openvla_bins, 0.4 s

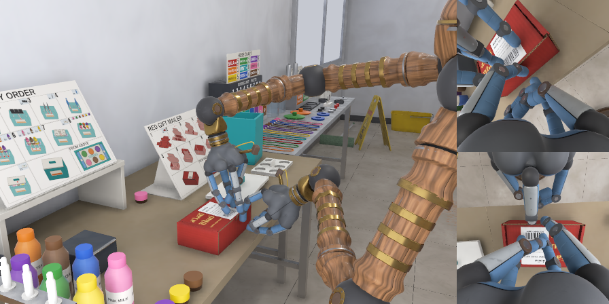R 25 147 1271, 28 95 15, -92 31 -24, 0, tips 0 28 160, 32 5 190, -1 36 190, -44 3 192. L 64 219 1275, -68 52 52, 46 -25 85, 0, tips 0 -35 115, 26 0 178, 1 7 140, -5 0 175. Base. Camera 1377, 0 -96 -29

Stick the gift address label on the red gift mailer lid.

128 128 128 128 128 128 0 128 129 128 128 128 128 128 128 128 134 131 127 136 128 121 128 128 128 0 128 128 127 123 128 128 128 128 128 128 128 128 128 128 128
